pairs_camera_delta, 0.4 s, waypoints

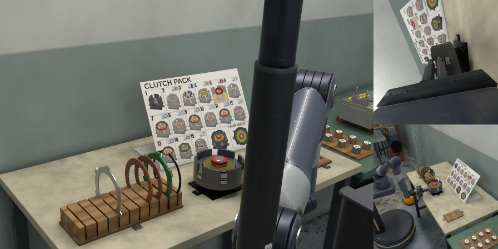R 189 134 1451, -50 -33 80, -3 93 37, 10. Base. Camera 749, 5 -93 -38

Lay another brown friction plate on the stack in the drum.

position x=+6 y=-27 z=-24 rotation rx=+1.9 ry=-1.0 rz=-10.8 grip=+1 | base forward=+0 left=+0 turn_left=+0.0
